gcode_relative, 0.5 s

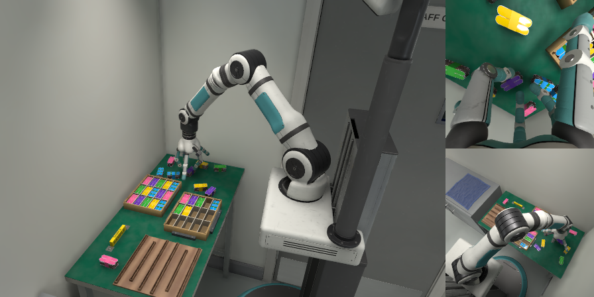R 539 -304 65, 0 0 -100, 98 -21 0, 40, tips 0 -28 146, 109 -35 133, 16 22 147, -16 23 147, -112 -36 130. Base. Camera 144 918 917, 17 -84 -51, -97 -22 4

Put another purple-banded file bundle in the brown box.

G91 G1 X5.4 Y-38.5 Z-21.8 A0.2 B0.3 C-1.9 S40.1
